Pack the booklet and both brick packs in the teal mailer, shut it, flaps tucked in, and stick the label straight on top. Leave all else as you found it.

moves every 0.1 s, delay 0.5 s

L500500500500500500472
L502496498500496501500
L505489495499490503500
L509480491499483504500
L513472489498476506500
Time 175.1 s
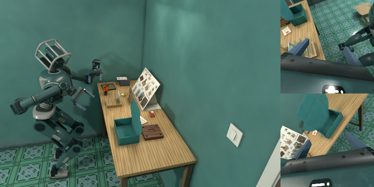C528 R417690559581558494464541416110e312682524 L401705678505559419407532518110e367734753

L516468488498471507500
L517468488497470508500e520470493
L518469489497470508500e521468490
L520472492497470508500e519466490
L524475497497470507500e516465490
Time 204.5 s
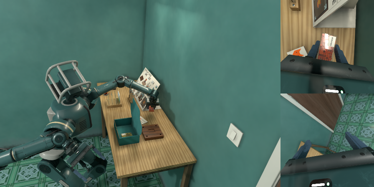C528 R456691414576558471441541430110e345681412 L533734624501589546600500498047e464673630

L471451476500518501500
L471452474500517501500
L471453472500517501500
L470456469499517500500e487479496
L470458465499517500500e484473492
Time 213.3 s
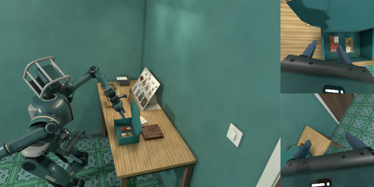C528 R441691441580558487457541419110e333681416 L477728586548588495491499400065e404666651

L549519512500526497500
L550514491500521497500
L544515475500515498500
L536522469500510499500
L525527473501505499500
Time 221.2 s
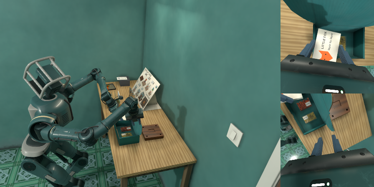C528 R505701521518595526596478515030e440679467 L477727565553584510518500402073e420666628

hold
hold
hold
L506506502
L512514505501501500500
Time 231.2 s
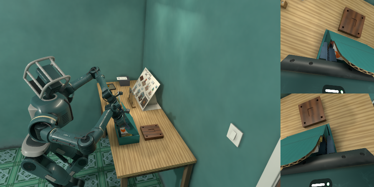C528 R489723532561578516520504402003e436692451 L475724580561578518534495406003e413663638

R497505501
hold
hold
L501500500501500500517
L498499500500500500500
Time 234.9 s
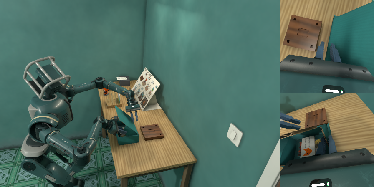C528 R485729530580556522525503403019e431701444 L500733564524581447404511472020e423685633

R472480492496499512500 L499506500501500499500
R473481493496500516500 L499507500502500497500
R474481494496500517500 L499508500502500497500
R475484496496500517500 L499509500502500497500
R477497504496500516500 L499510500502500495500e497497505
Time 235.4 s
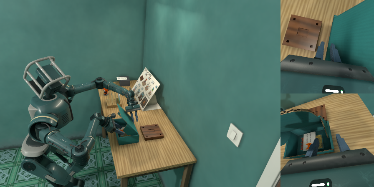C528 R475722527574564521527501404055e430693441 L500733564524581447404511472019e423685633

R480512513496500515500 L499511500503500492500
R481520518496500515500 L499513500504500491500
R482521519496500515500 L498514500504500492500
R485520520496500514500 L498515500503500494500
R490520521496500514500 L499516501502500497500
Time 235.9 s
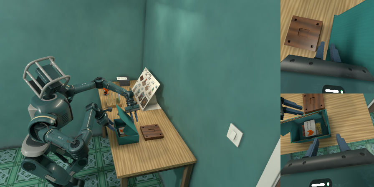C528 R461713524554582516528500404055e430685443 L500733564529581448405516472019e422684635

R492520522497500515500 L499517501502500499500
R494519521497500514500e510503524 L500518501502500499500
R496513513498500508500e506502516
R500505505499500503500 L500517501
hold
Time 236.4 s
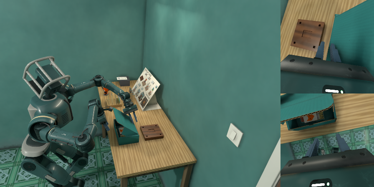C528 R451723533532594509528500404055e437686456 L500734564541577451409531473019e420682638

R502500500
hold
hold
R502500500
R503500500
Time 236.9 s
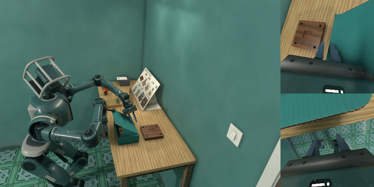C528 R448729540517599504528500404055e440688464 L500735564543576451410533472019e419682639

hold
R502501500
hold
hold
R502490499
R504477497
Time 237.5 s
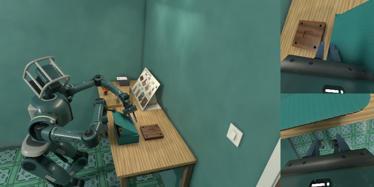C528 R449729540517598505528500404055e440688464 L500735564543576451410533472019e419682639

R506460496
R510450495e493465499
R524450497500501500500e493464503
R539459499500501499500e493468506
R550480502500500498500e498480513
R553499504500500497500e502494514
R547519505501500497500
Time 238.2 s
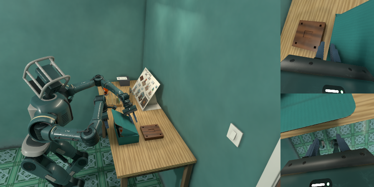C528 R450717538517598505528500404055e439679463 L500735564543576451410533472019e419682639

R536531506501500496500
R525533505
R516528504501500497500 L498514501
R508524502501500497500 L499511500501500501500
R501523500501500497500 L500507500500500500500
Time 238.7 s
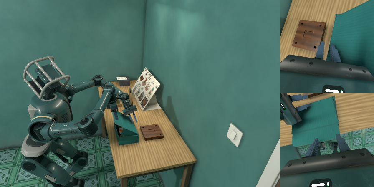C528 R471704540519598505527500404055e438671469 L500735564543576451410533472019e419682639

R495521499501500497500 L500503500
R491521498501500496500 L499499500
R490522498501500494500 L497496502502500503500
R491524498501500494500 L495493503502501505500
R492526498502499495500 L494496501502501502500
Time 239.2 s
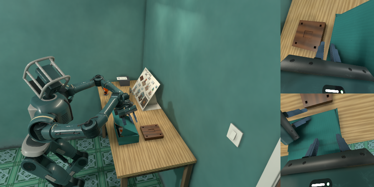C528 R480718542524597507527500404055e440678469 L500735564544575451410534472019e419682639

R494525499502499496500 L492502499502500499500
R496520499501500496500 L494507499501500498500
R498513500 L497508499
R499507500500500499500 L499510500
L500509500
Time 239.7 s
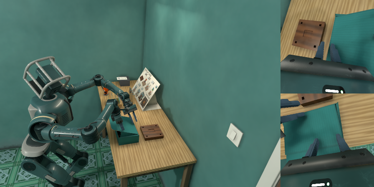C528 R476729541533594509527500404055e439684463 L499733564540578452409530473020e419680639

L500509500
R500499500 L500511500
R499491499500500502500 L500511500
R494483499499500504500
R481483499499500507500
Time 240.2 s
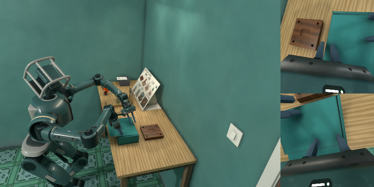C528 R475736540538592511528500404055e439687461 L497736564542577452409532474020e418681640

R467489501498500509500
R460492502498500510500e499489502
R459493503497500510500
R460498502498500509500
R464503501498500507500
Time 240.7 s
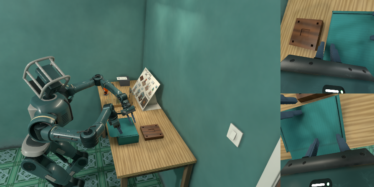C528 R472731540534593510528500404055e439684461 L497737564542577452409533473019e418681640

R478504500499500505500
hold
hold
hold
hold
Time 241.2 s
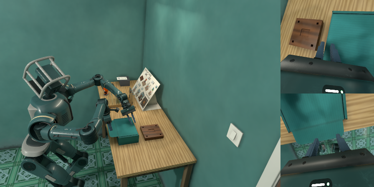C528 R452728540520598506528500404055e439681462 L497737564542577452409533473019e418681640

hold
R501501501
hold
hold
R501501500
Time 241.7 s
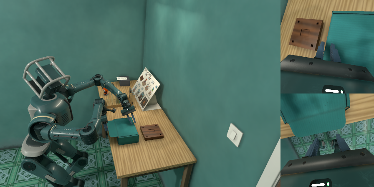C528 R448729540517598505528500404055e439681462 L497737564542577452409533473019e418681640

hold
R502502500
R508506501 L500511500
R514512502499501500500 L499512500501501501500
R515520503
R512524502
R507524501 L498512500
R503520500501500499500
R501519500501500498500
